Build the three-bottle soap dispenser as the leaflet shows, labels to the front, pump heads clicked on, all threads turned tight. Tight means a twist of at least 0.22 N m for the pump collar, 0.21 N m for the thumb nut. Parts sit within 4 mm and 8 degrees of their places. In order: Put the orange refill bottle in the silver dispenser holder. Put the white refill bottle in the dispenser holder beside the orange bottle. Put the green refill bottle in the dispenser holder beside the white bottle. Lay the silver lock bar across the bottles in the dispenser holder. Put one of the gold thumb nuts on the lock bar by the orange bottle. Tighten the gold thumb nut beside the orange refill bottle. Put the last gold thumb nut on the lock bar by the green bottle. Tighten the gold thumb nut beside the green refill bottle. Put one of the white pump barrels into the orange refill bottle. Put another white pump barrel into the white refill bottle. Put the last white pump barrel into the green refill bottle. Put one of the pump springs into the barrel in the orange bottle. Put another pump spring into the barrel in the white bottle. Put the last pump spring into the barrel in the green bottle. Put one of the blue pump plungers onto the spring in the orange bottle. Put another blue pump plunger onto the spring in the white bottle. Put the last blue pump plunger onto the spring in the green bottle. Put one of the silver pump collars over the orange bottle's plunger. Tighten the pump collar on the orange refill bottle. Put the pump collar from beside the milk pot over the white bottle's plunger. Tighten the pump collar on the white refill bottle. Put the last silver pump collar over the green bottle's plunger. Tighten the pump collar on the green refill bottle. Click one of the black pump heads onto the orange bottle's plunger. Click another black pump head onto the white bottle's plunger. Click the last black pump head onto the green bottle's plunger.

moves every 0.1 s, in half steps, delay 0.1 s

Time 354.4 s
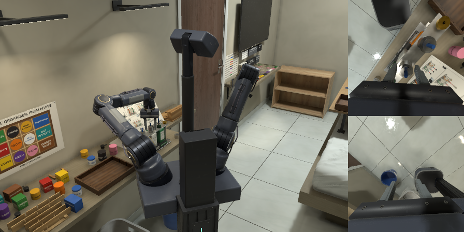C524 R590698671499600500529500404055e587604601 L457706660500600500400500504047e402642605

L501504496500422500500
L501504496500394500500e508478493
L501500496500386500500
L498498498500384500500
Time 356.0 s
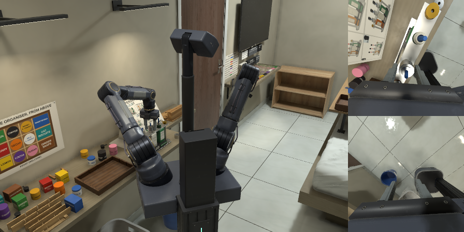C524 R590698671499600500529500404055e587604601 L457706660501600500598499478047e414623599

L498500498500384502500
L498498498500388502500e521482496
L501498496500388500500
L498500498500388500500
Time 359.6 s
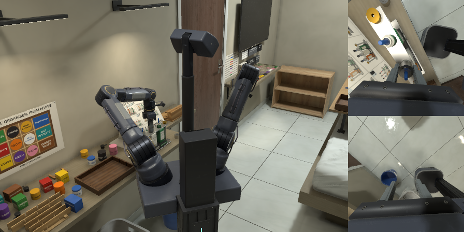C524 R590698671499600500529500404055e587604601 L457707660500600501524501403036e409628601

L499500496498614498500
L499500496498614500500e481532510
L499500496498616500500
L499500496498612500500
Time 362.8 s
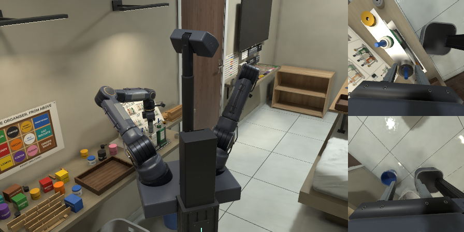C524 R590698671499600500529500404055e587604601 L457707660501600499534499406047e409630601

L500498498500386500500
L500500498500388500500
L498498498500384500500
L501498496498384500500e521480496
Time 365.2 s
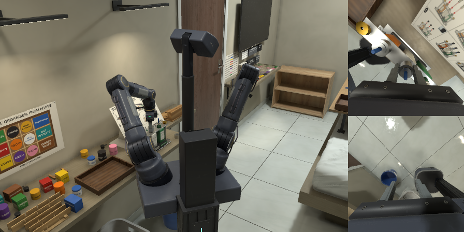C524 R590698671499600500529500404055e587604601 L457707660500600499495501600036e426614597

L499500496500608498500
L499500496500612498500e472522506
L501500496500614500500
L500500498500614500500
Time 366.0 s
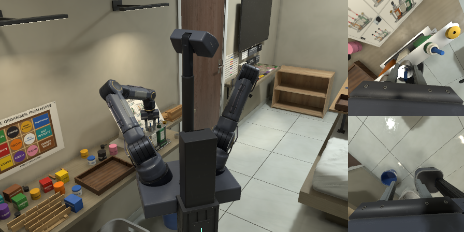C524 R590698671499600500529500404055e587604601 L457707660500600500600500507036e417620599

L499500496500612500500
L499500496498614500500
L499500496498616498500e477530509
L499500496498614498500
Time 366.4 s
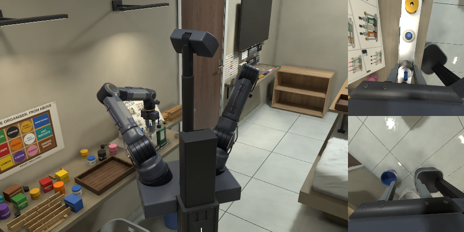C524 R590698671499600500529500404055e587604601 L457707660500600500575500434036e412625600

L499500496498616498500
L499500496498614500500e479532510
L499500496498616500500
L499500496498614500500
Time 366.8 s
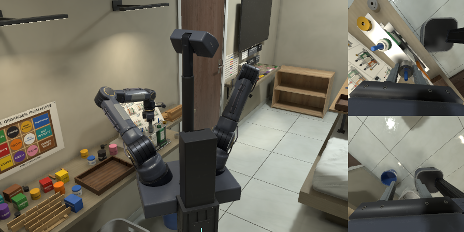C524 R590698671499600500529500404055e587604601 L457708660500600500504500400036e408630602

L499498496498616500500e483532511
L499500496500616500500
L499500496500614500500
L499500496500616500500e488530510
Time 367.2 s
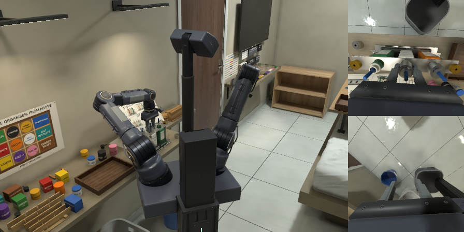C524 R590698671499600500529500404055e587604601 L457708660501600501431501428036e404636603

L498498498498616500500
L498498498498614500500
L498500498500614500500e492530510
L499500496500612500500
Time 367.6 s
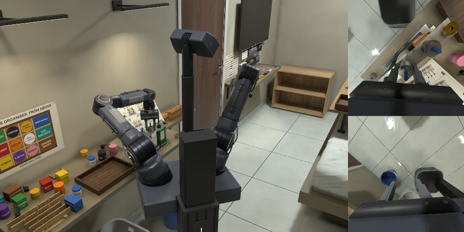C524 R590698671499600500529500404055e587604601 L457708660501600500400501502036e402642604

L499498496500576502500
L499498496500536502500
L498498498
hold
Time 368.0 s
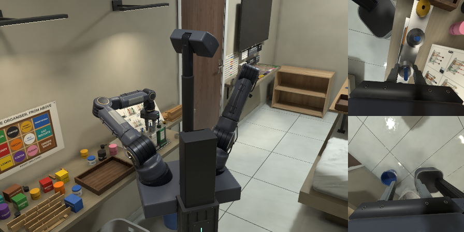C524 R590698671499600500529500404055e587604601 L457708660501600500411500545036e401645605

L498498498500500500511
hold
hold
hold
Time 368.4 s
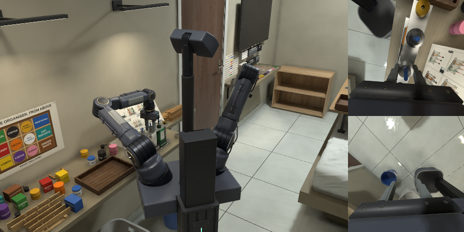C524 R590698671499600500529500404055e587604601 L457708660501600500411501545036e401645605

hold
hold
L498500498500496500500
L500500498500464500500e502500502
L500498498498422500500
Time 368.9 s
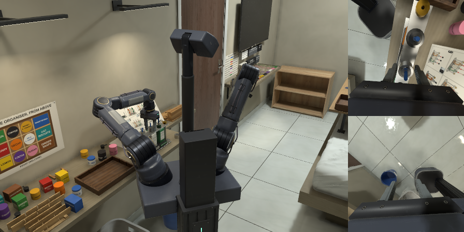C524 R590698671499600500529500404055e587604601 L457708660501600500410501544047e401645605

L500498498498398500500
L498498498500390502500e510476494
L499498496500390502500
L498498498500390500500
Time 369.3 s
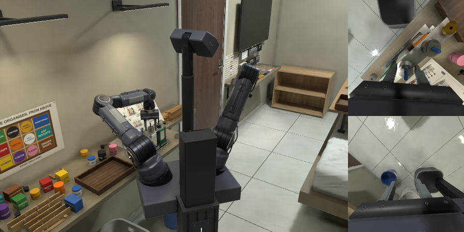C524 R590698671499600500529500404055e587604601 L457708660501600500402500482047e402641605

L500498498500388500500e511476494
L500500498500388500500
L498500498500388500500
L498498498500390500500e513476495
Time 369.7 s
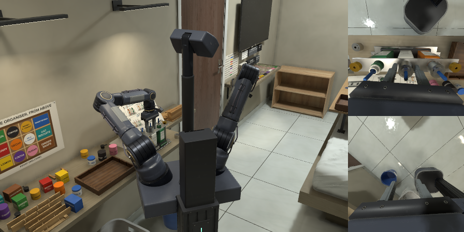C524 R590698671499600500529500404055e587604601 L457708660501600500443500418047e405636603

L498498498500388500500
L500498498498388500500
L498498498498390500500
L500498498500390500500e517478496
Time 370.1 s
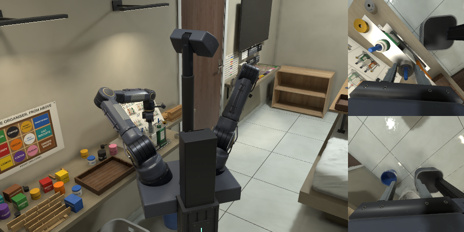C524 R590698671499600500529500404055e587604601 L457708660501600500518500402047e408631602

L499500496500390502500
L498498498500390500500
L498498498500422500500
hold
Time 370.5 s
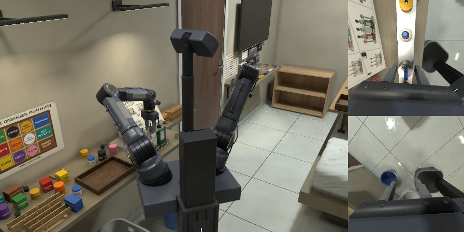C524 R590698671499600500529500404055e587604601 L457708660500600500582500443047e412625600

hold
L498498498500500500460
L498498498500500500460
L500498498500500500460
hold
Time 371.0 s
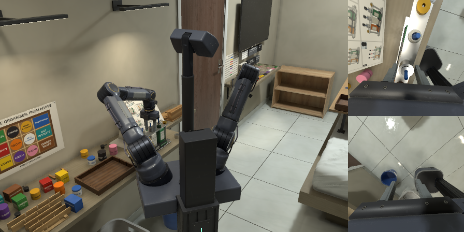C524 R590698671499600500529500404055e587604601 L457708660501600500589499455047e413624600

hold
L498500498500500500490
L498500498500504500490
L498500498500536500490e489516506
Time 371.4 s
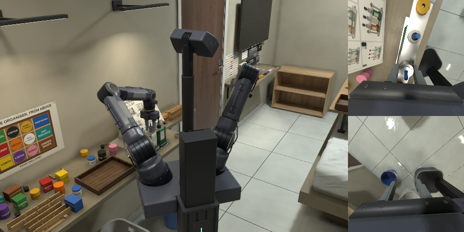C524 R590698671499600500529500404055e587604601 L457708660501600500589499455036e413624600

L498500498500576500500
L498500498500602500500
L498500498500610500500
L498500498502610500500e480530508
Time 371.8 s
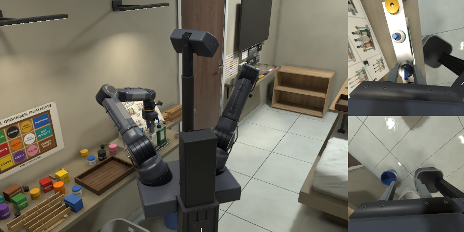C524 R590698671499600500529500404055e587604601 L457708660501600499554499416036e410627601

L499500496500610498500
L498500498500612498500
L501500496500610498500
L501500496500612500500e484530509
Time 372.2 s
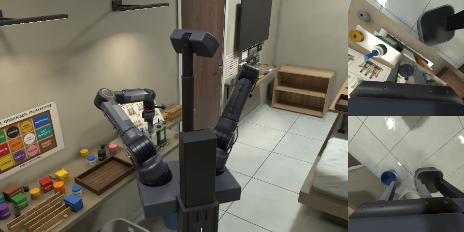C524 R590698671499600500529500404055e587604601 L457708660500600500478500402036e407633602

L501500496500610500500
L500500498500612498500
L501500496498608498500e486532509
L499500496498588498500
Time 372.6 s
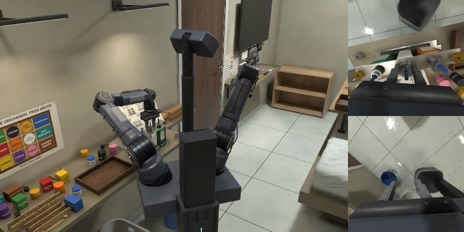C524 R590698671499600500529500404055e587604601 L457708660500600500416500446036e404638604

L499500496500564498500
L499500496500536500500
hold
hold
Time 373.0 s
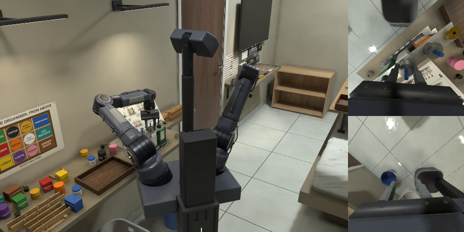C524 R590698671499600500529500404055e587604601 L457708660500600500401500483036e402641605

L499500496498512498500
L499500496498520498500
L499500496498516500500
L499500496500508500500
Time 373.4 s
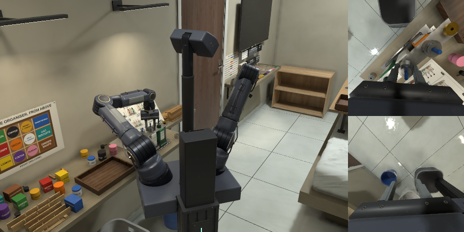C524 R590698671499600500529500404055e587604601 L457708660500600500400500491036e402642605

hold
hold
L498498498500500500500
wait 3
R485502503500492500500 L498498498500500500514
R468508507500482500500 L498496498
